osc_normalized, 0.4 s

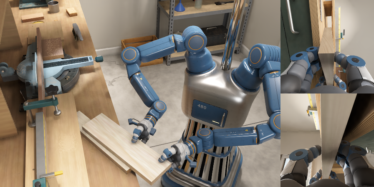R 603 -196 859, 100 1 -6, -6 0 -100, 23, tips 0 -22 115, 15 23 117, -15 23 117. L 639 -48 857, 87 -49 -5, 4 -3 100, 19, tips 0 22 115, 15 -19 117, -15 -19 117. Camera 1312 221 1808, -67 -37 -64, -48 88 0

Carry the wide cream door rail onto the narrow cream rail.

[-0.077, -0.003, 0.003, 0.000, 0.000, 0.000, 0.10, 0.000, -0.110, 0.008, -0.002, 0.109, 0.004, -0.001, 0.105, 0.002, 0.003, -0.003, 0.005, 0.000, 0.000, 0.000, 0.93, 0.000, 0.005, 0.007, 0.000, 0.000, 0.000, 0.006, -0.003, 0.000]
